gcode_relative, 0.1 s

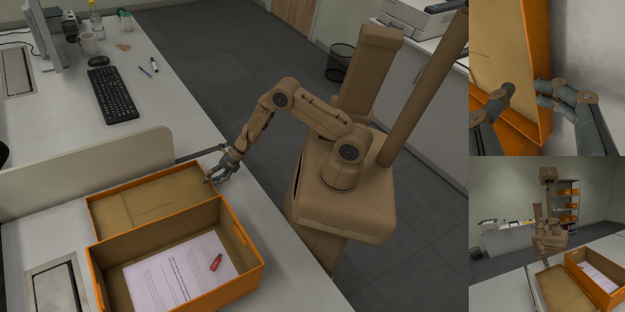R 69 -388 31, 41 -41 -82, -58 58 -58, 23, tips 0 -43 122, 10 -6 113, -10 -6 113. Camera 765 -175 928, -68 -15 -72, -27 96 6

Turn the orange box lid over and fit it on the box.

G91 G1 X-0.1 Y-0.2 Z-6.1
